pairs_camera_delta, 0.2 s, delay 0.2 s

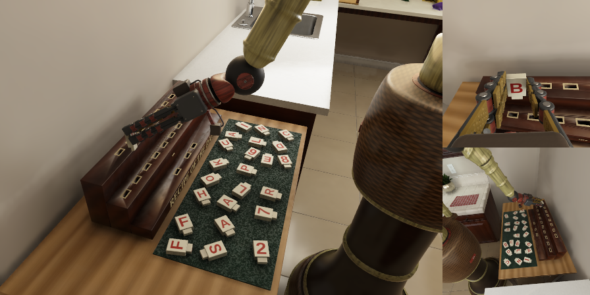R -194 -43 766, -88 39 27, 8 -43 90, 33. Camera 645, 5 -80 -60

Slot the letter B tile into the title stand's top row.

position x=-31 y=+1 z=+0 rotation rx=+11.7 ry=+4.1 rz=+14.7 grip=-10
